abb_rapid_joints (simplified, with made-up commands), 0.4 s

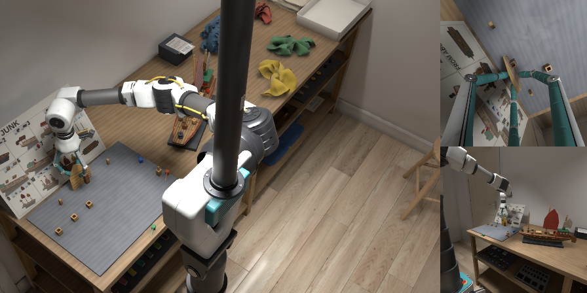R joints 67 18 -81 50 -108 77 92, 643 -75 88, 0 0 -100, -51 86 0, 25, tips 0 -19 199, 16 10 199, -16 10 200. Torso joints 522. Base. Camera -368 540 1524, 36 -54 -76, -80 -59 5
MoveAbsJ [67.0,17.6,-80.9,49.9,-108.4,77.4,91.9], v10, fine, tool0;
g_MoveTo 25.5;
Set_thumb [0.0,-19.3,199.1];
Set_index [16.4,9.8,199.3];
Set_middle [-16.3,9.9,199.5];
Set_torso [521.7];
Set_base [0.0,0.0,0.0];

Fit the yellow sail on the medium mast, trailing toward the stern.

MoveAbsJ [66.9,17.6,-81.0,50.0,-108.5,77.2,92.0], v10, fine, tool0;
g_MoveTo 16.5;
Set_thumb [0.0,-15.3,199.0];
Set_index [12.4,6.8,199.3];
Set_middle [-12.1,6.7,199.5];
Set_base [0.0,-0.1,0.0];
